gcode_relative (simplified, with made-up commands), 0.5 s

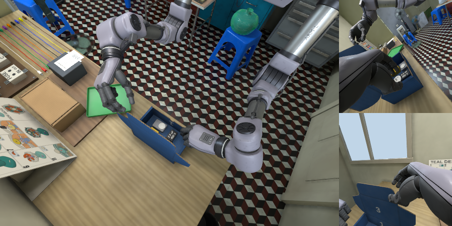R 610 -115 1072, 19 74 -65, 95 2 31, 28, tips 15 25 125, 22 68 125, 5 68 125, -11 40 66, -27 38 60. L 522 94 908, 5 -30 -95, 1 96 -30, 30, tips 15 -24 124, 22 -69 125, 5 -69 125, -11 -40 66, -27 -38 59. Base. Camera 748 111 1506, -39 -21 -89, -58 81 6

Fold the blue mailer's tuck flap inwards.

T1 G91 G1 X1.3 Y2.2 Z-0.5 A0.3 B0.1 C0.0 S25.2
T1 M100 (thumb) -0.1 3.0 0.0
T1 M100 (index) 0.2 -2.3 0.0
T1 M100 (middle) 0.0 -0.9 1.0
T2 G91 G1 X0.3 Y-0.4 Z-1.9 A0.0 B0.0 C0.0 S28.9
T2 M100 (thumb) -0.1 -1.1 0.2
T2 M100 (middle) 0.0 1.6 0.2
